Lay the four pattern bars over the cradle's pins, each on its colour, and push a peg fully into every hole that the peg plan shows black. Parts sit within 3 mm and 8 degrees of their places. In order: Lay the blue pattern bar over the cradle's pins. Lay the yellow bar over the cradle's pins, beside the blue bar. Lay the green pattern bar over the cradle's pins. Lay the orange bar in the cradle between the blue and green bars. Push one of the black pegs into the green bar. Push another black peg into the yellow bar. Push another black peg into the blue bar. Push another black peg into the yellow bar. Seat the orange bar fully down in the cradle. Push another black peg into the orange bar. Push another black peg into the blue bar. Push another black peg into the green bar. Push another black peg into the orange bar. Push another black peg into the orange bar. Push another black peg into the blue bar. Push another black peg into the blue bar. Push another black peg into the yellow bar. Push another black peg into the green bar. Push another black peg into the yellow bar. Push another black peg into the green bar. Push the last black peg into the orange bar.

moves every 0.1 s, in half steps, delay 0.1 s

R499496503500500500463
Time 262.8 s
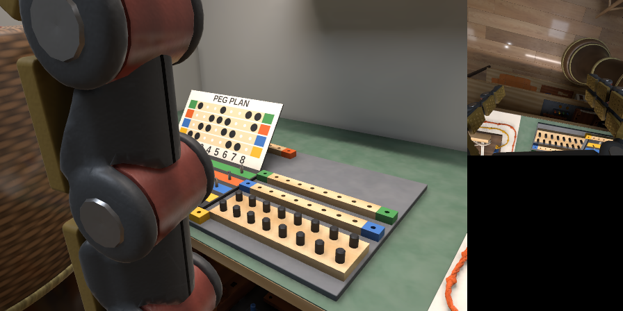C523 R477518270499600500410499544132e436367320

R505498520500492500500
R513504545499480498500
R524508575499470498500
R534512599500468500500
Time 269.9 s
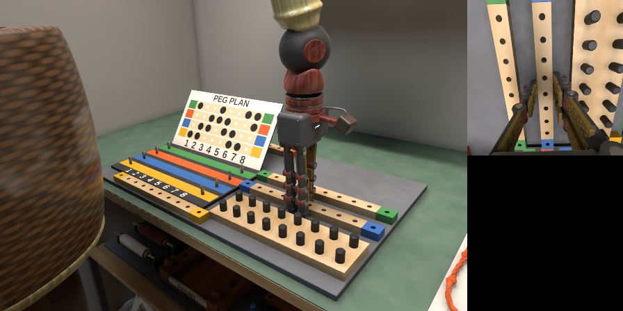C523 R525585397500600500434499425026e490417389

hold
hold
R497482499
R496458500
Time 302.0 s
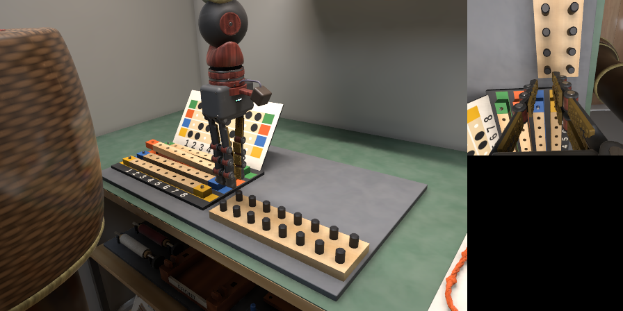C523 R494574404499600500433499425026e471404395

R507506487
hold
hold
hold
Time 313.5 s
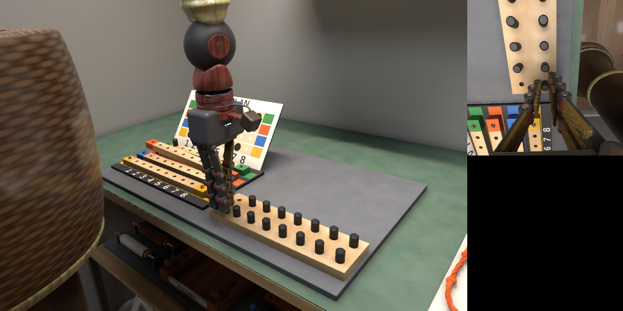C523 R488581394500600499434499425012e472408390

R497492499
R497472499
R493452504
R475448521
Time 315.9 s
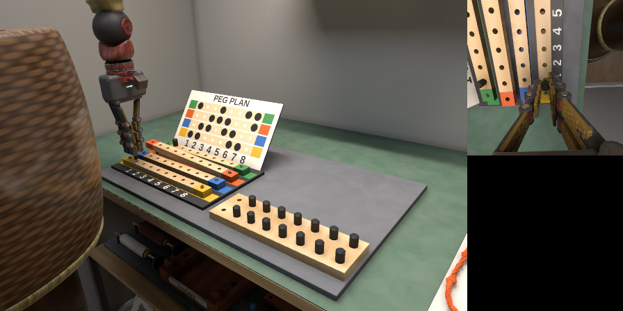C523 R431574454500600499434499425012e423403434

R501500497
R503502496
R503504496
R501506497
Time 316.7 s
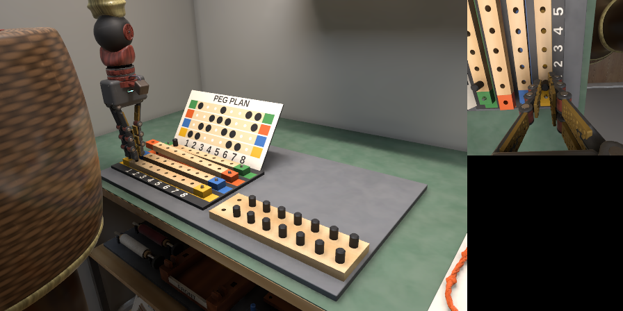C523 R432578454500600499434499425012e424406435

R500522496
hold
hold
R500506496
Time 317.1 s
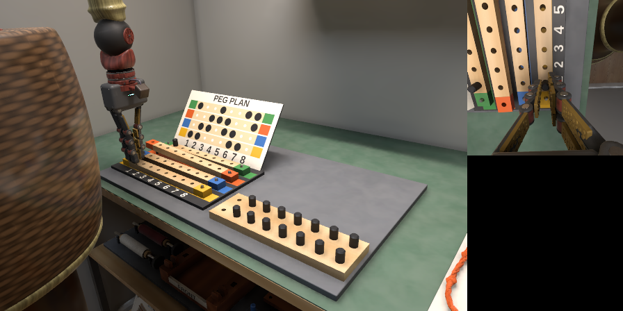C523 R431579454500600499434500425011e424407436

R500500496500500500510
R500500496500500500509
hold
hold
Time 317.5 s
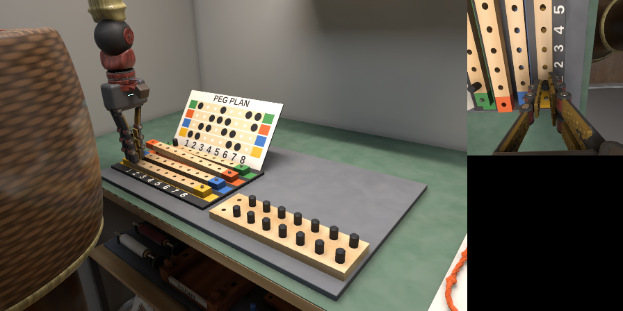C523 R431579454500600499434500425014e424407436

hold
hold
R503492496
R505476493e499484485
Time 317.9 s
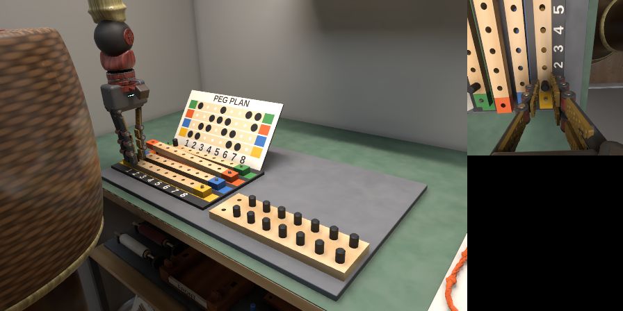C523 R431579453500600499434499425021e424407436

R514460488500500500506e504472471
R539462467
R566478445
R585492428
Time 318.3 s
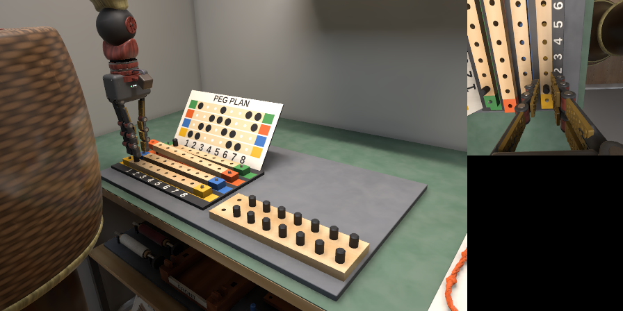C523 R439573447500600499434500425025e429402428

R593496427
R594498424
R591498423e569504445
R592498425e563506439
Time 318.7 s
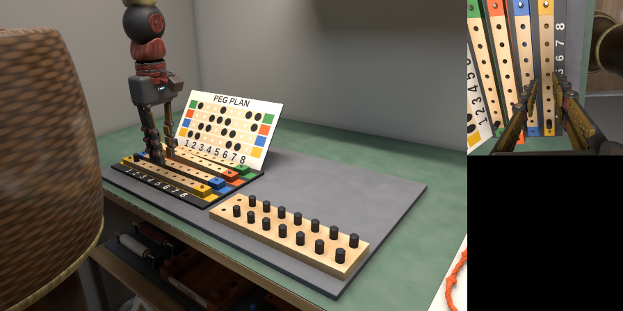C523 R457573432499600499434499425027e445401419

R592496425
R594496424
R594498424
R595498426
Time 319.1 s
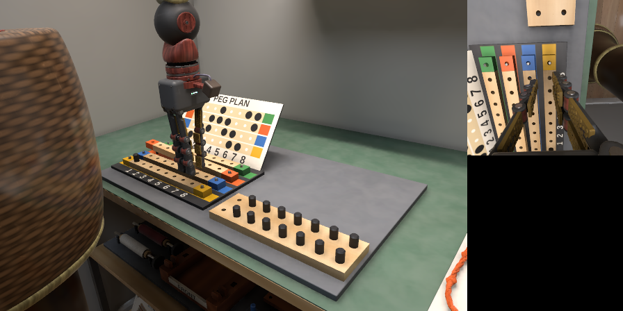C523 R477573417499600500434499425027e458401405

R592498425
R592498425
R585502428
R570508443
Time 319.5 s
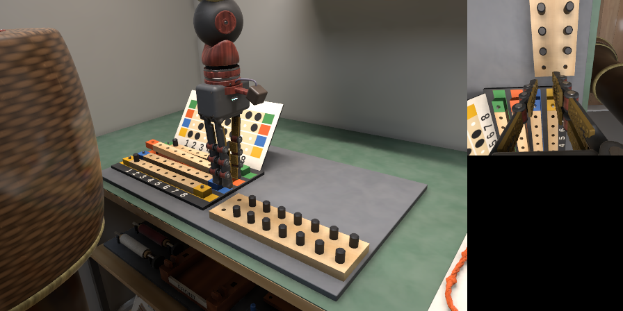C523 R495573402499600500434500425027e469403392

R547514459
R521510480
R505502493
hold
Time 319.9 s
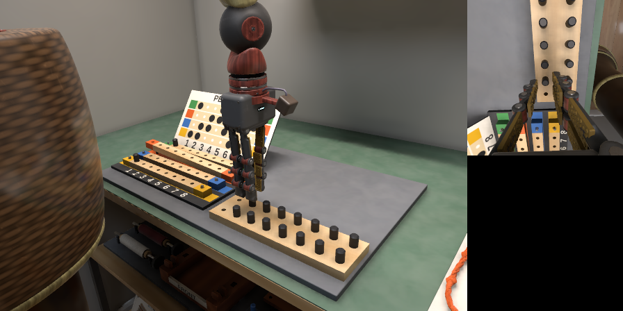C523 R502575396499600500434499425027e472406389

R497496499
hold
hold
R498510501
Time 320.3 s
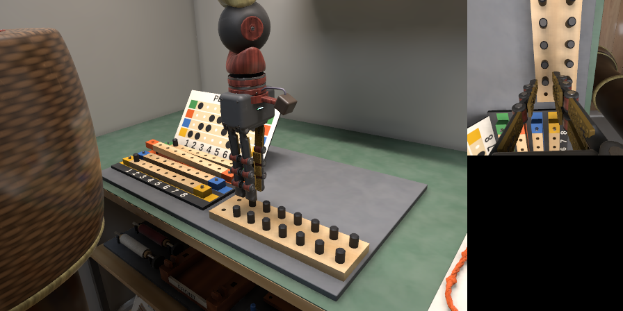C523 R502575396500600499434499425027e472406389

R498522501
R496524500
R497516499
R497508499
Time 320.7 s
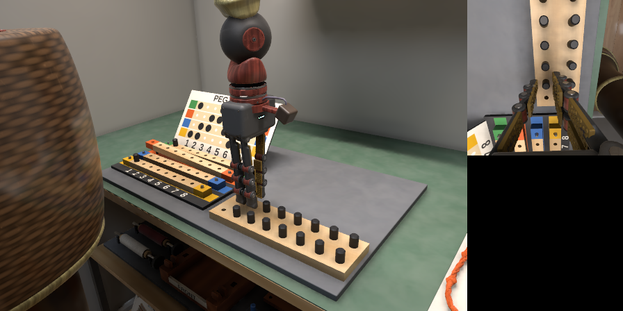C523 R502580396500600499434499425027e474410389

hold
hold
R497496499500500500474
hold
hold
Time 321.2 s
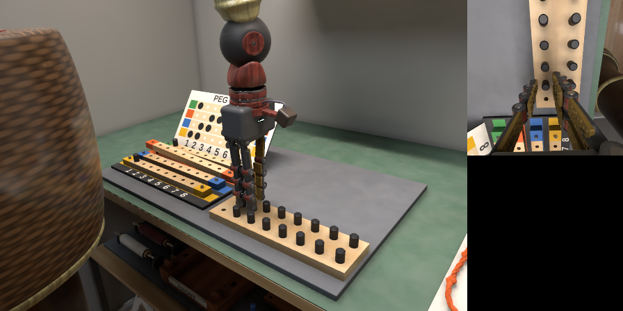C523 R502581396500600499434499425027e475411389

hold
hold
hold
hold
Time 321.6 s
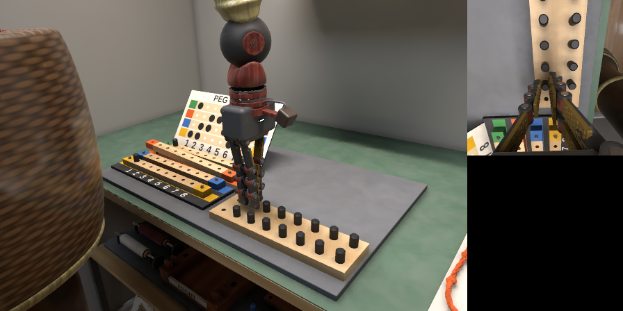C523 R502581396500600499434499425013e475411389

hold
hold
hold
R497492499
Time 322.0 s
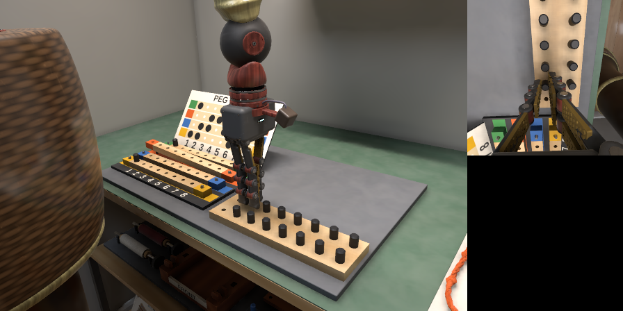C523 R502581396500600499434499425012e475411389

R497472499
R495452503
R475448521
R453458544
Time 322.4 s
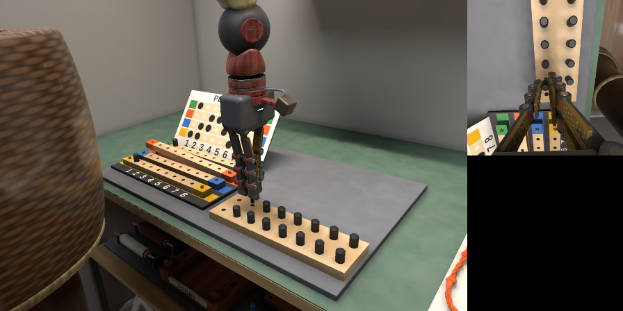C523 R500573398500600499434500425012e471404390

R432476565500500500500
R422488577
R417496580
R419498579
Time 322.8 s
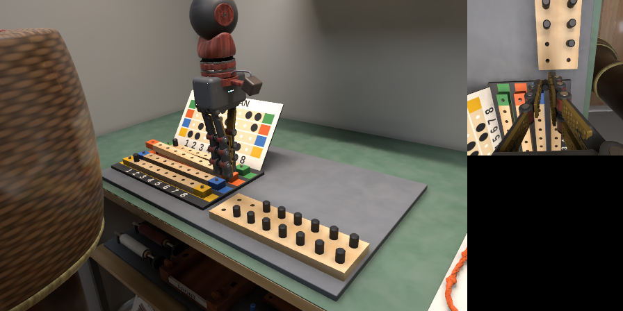C523 R486570413501600498434499425012e461400402

R419498579
R417498580
R415498581
R416498582
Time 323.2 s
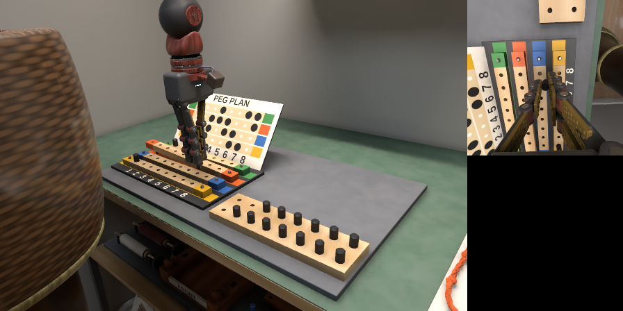C523 R469570430501600498434499425012e450399415

R418498581
R417500580
R419502579
R424504576
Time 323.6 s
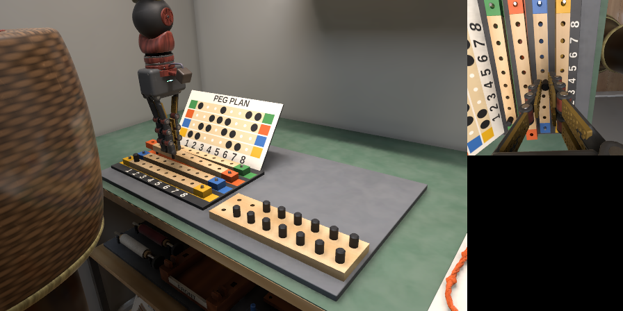C523 R453571447501600498434499425012e438400427

R442512558
R460520536
R481516516
hold
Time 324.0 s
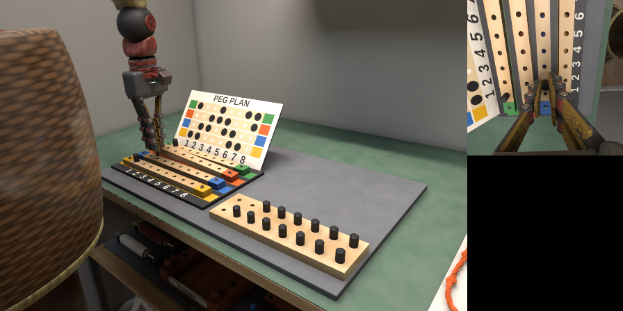C523 R444574456501600498434499425012e432403434

hold
hold
hold
hold
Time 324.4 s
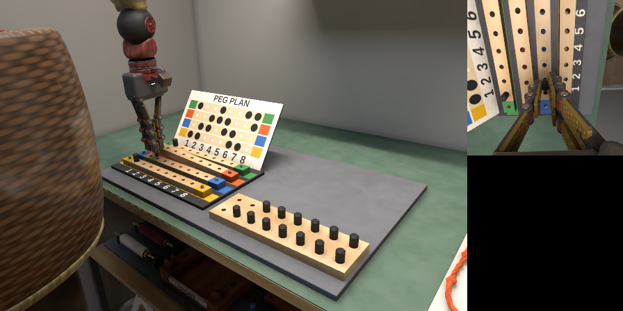C523 R444574456500600499434499425012e432403434

R502500499
R502504499
R501506497
R501506497
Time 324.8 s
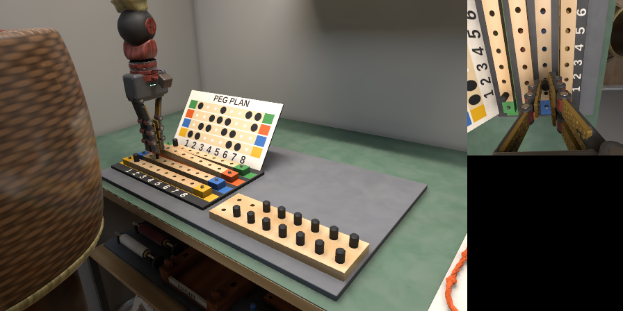C523 R444575456500600499434499425012e432405434

R501510497
R501516497
R500524496
R500526496
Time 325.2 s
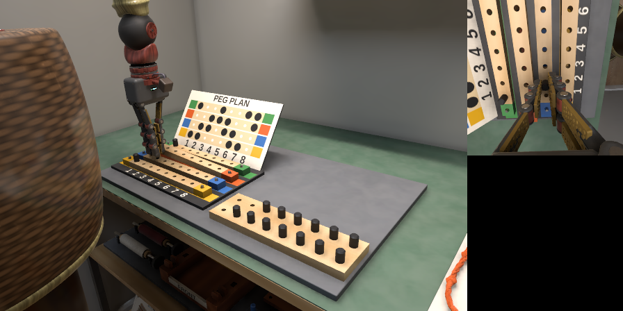C523 R444578456500600499434500425012e433407436

R500522496
hold
hold
R500506496
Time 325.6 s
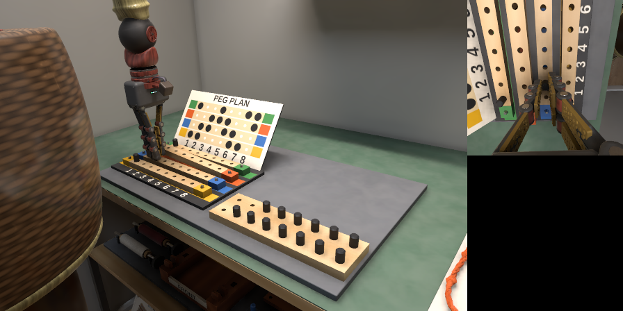C523 R444579456500600499434500425011e433408436

R500500496500500500510
R500500496500500500509
hold
hold
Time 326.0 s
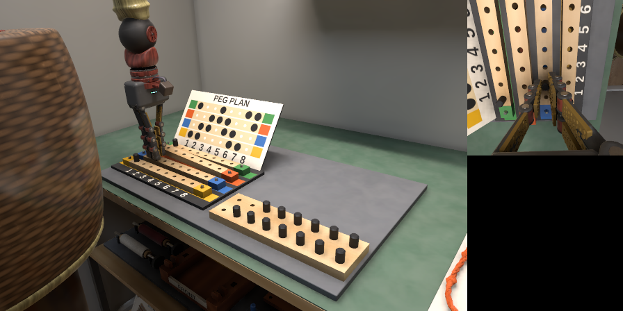C523 R444579456500600499434500425017e433408436

R501496497
hold
R501492497
R502474495
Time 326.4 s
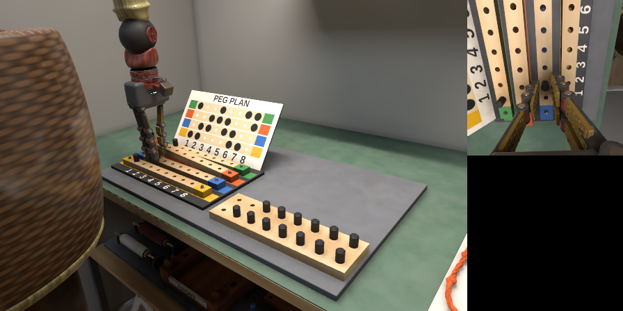C523 R444579456500600499434500425021e433408436

R507456487500500500506e497468472
R526454462e511466459
R546468435e531478451
R561482416
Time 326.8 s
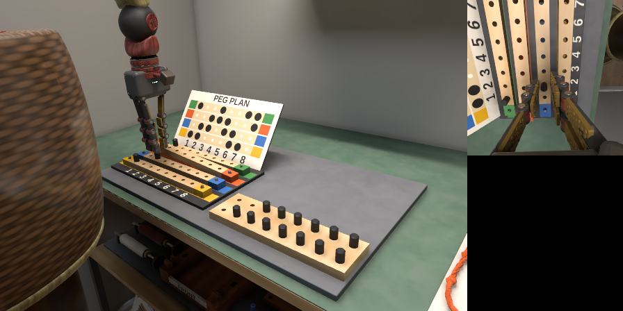C523 R449571449500600499434500425023e435401427

R568494412
R568498408
R568498408
R567498406
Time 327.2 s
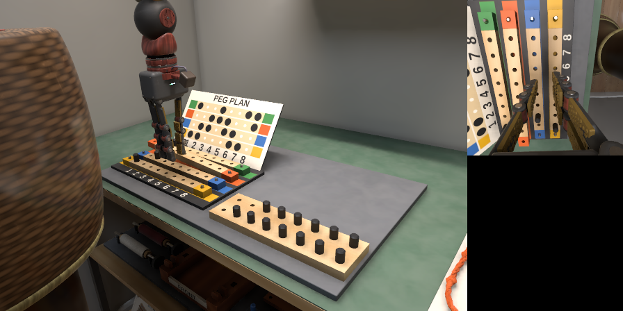C523 R463571431500600500434500425027e447399416

R570498407
R567498406
R568498408
R568498408
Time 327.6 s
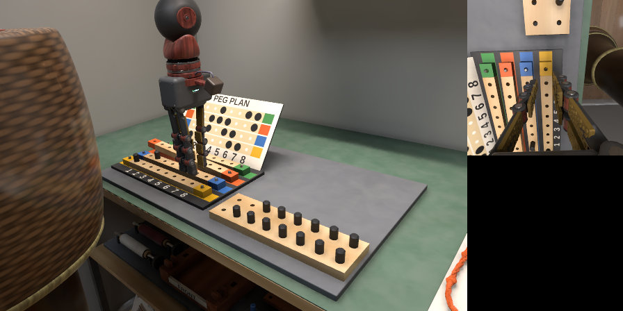C523 R476571412500600500434500425027e460399403

R568500408e538510428
R566502409
R562506413
R547514434
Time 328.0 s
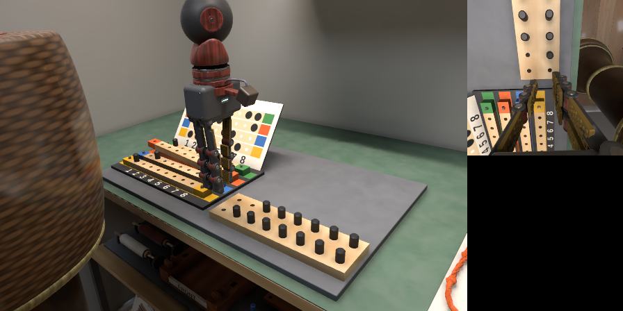C523 R490572394500600500434500425027e468400387

R530524456
R513518480
hold
hold
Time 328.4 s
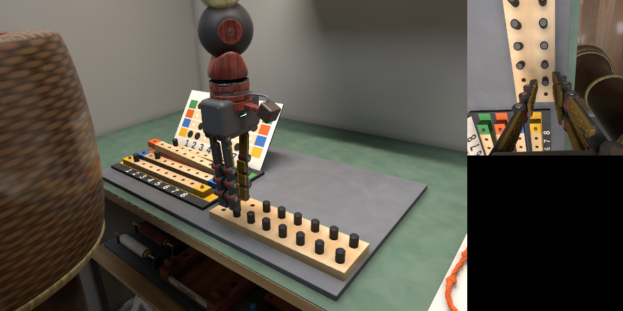C523 R494575388500600500434500425027e471404383

hold
hold
R499498498
R499506498500502500500
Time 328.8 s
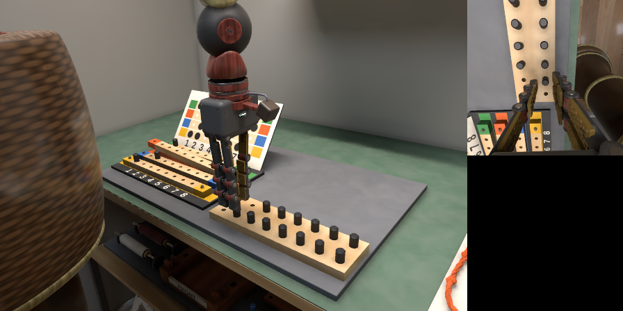C523 R494575388500600499434500425027e471404383

R497518499
R496524500
R496520500
R497512499
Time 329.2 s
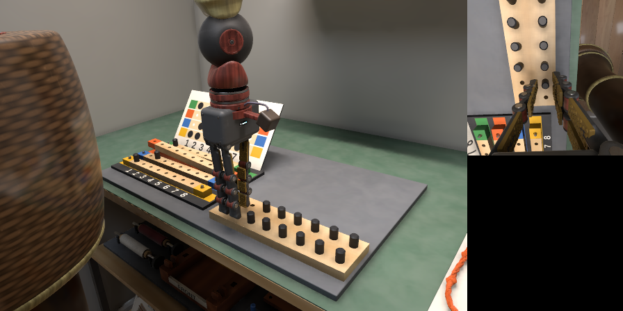C523 R494580388500600499433499425027e473408384

hold
R497498499
R497496499500500500474
hold
hold
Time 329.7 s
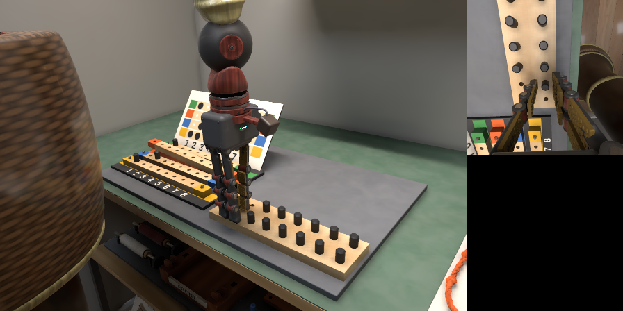C523 R494581388500600499433499425027e474409384

hold
hold
hold
hold
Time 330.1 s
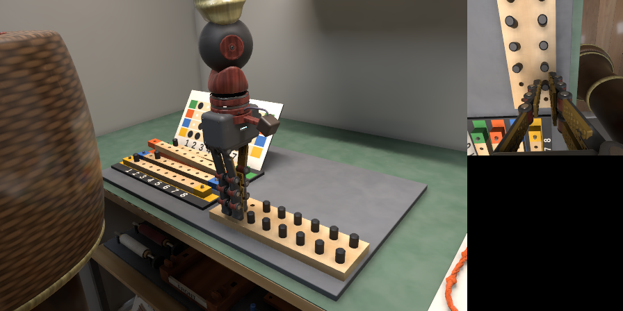C523 R494581388500600499433499425013e474409384

hold
hold
hold
R497492499
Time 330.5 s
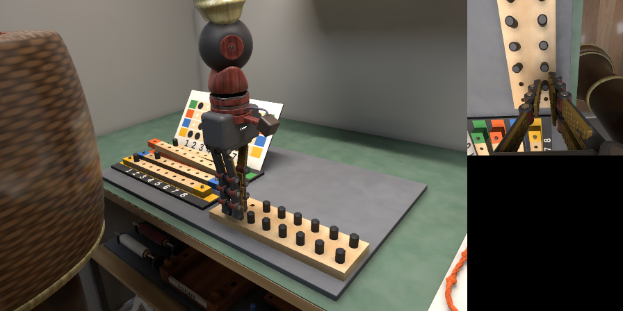C523 R494581388500600499433499425012e474409384

R497472499
R495452503
R476448523
R454458546
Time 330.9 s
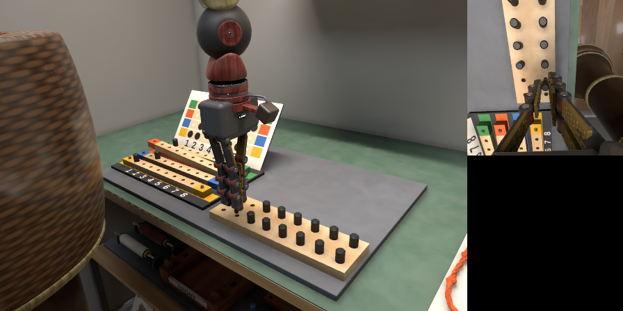C523 R493573390500600499433500425012e470402385

R435476566
R425490578
R418498581
R418498581
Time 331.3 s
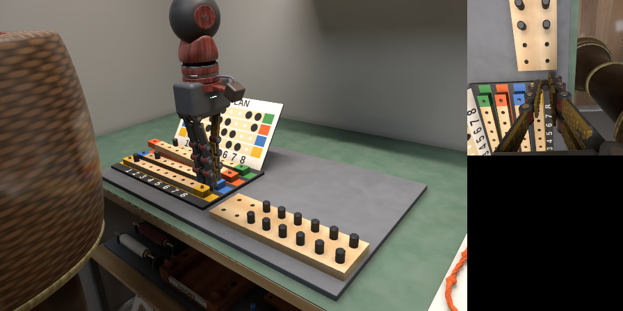C523 R478571405500600498434499425012e460399397

R418498581
R418498581
R416498582
R416498582
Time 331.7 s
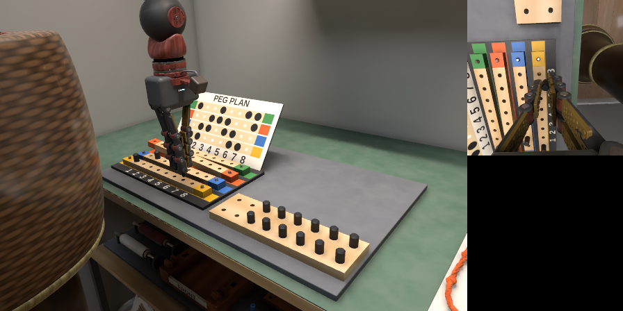C523 R462570422500600498433499425012e447399411

R416498582
R417500580
R417502580
R422506577
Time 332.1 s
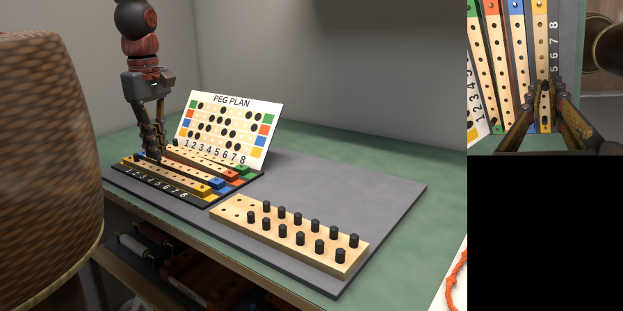C523 R446571439501600498434499425012e434399423

R440514559
R461520538
R481514516
hold
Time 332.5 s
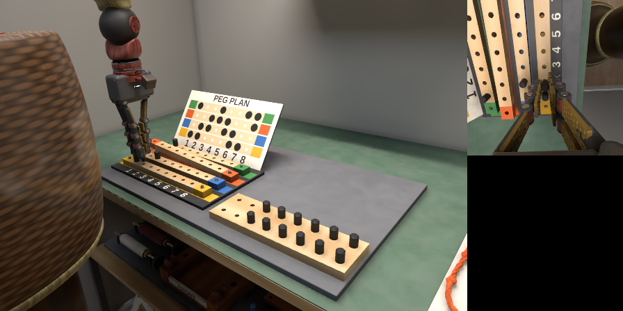C523 R437574449500600498434499425012e428402431

R501498497
hold
hold
R502500499
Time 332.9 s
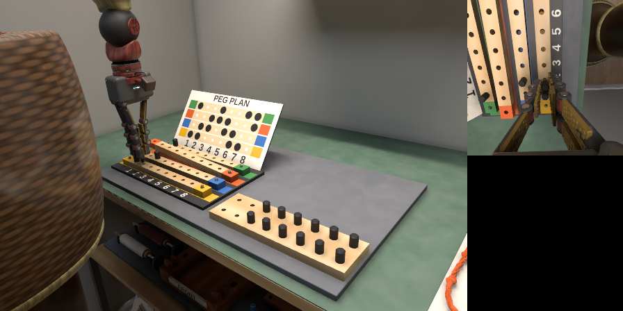C523 R437574449500600499433499425012e428402431

R504504498500498500500
R503506496
R503506496
R501510497
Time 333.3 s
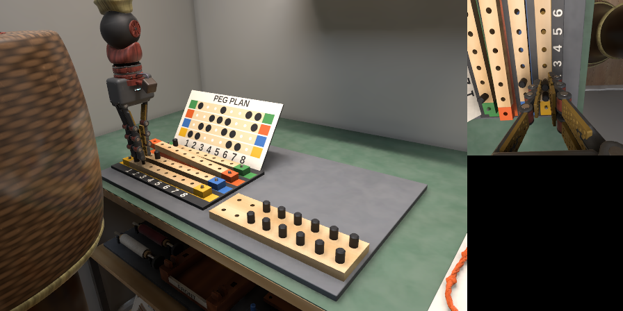C523 R437576448500600499434499425012e428404431

R501516497
R499524498
R499528498
R500522496
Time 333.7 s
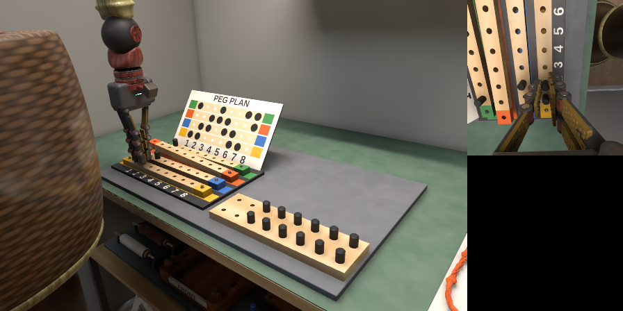C523 R437579449500600499434499425012e429407433

R500514496
hold
hold
R502506495
R500500496500502500510
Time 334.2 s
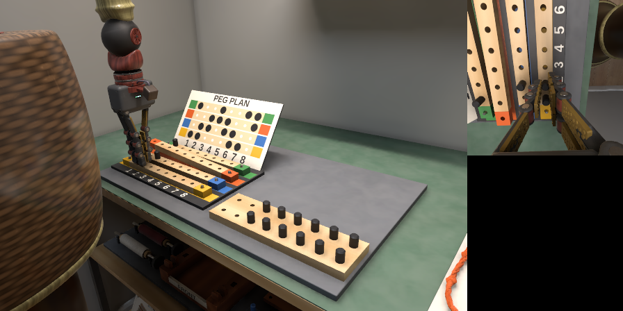C523 R437579449500600499434500425011e429407433

R500500496500502500509
hold
hold
hold
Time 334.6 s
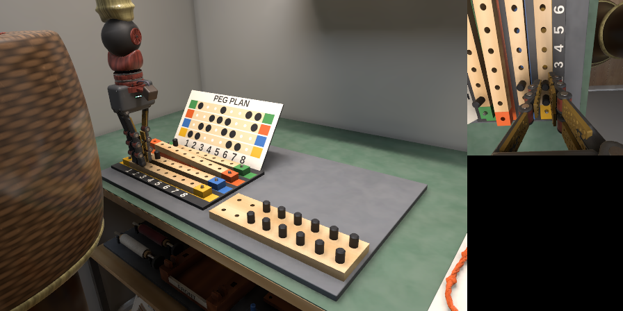C523 R437579449500600499434499425018e429407433

R501496497
R501492497
R504470498
R509444500500500500514
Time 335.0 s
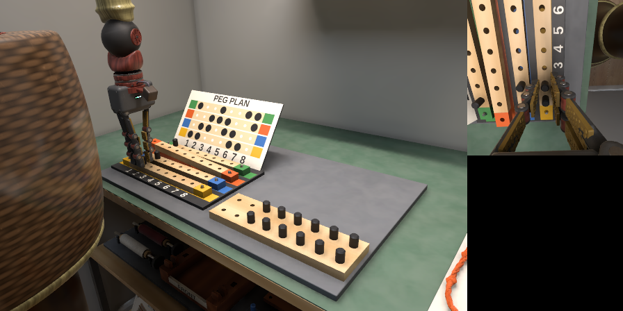C523 R437579448500600499434499425021e429405432

R535436507
R566444516501500502500
R592470523505498506500
R600498526508498512500
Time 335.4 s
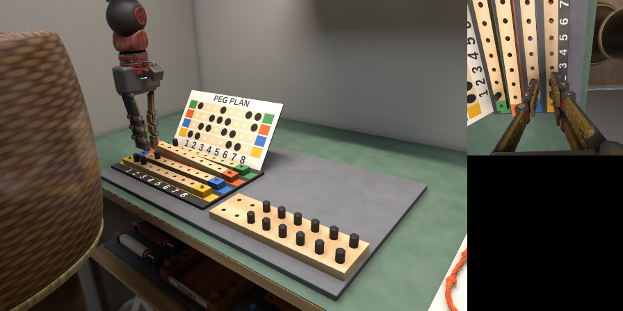C523 R446567451499600500434500425024e434397426

R579522519507498510500
R548534512
R518528500
hold
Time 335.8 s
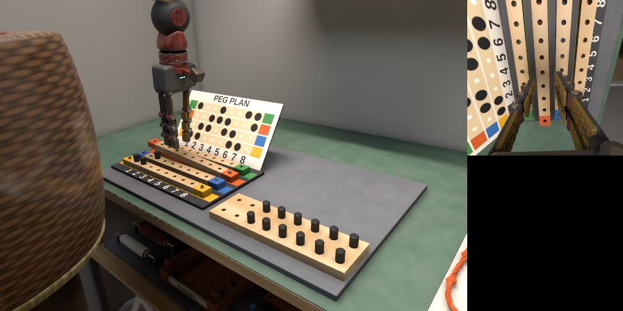C523 R461573455493600504435498424035e443405425

R497496499
hold
hold
hold
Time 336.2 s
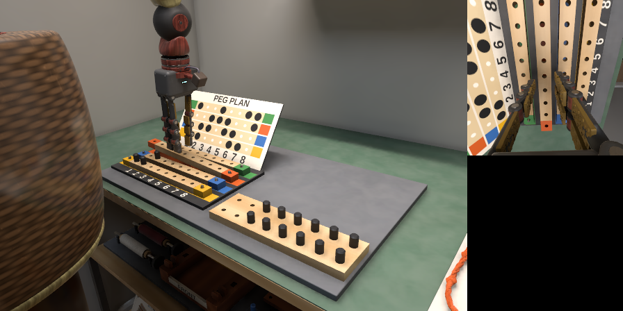C523 R461573455494600504435499424035e443405425

R500514500
R498526501
R496528500
R498518501
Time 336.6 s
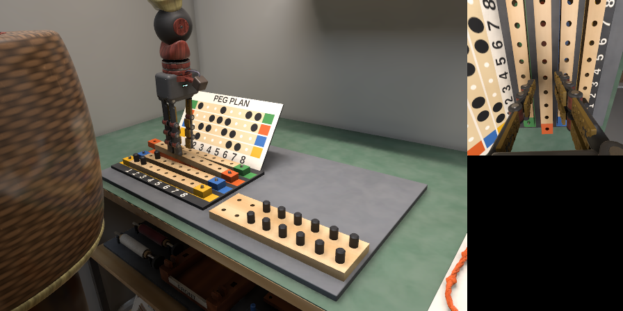C523 R460577455494600504435499424035e444409427

R498510496
hold
hold
R499496498500500500466
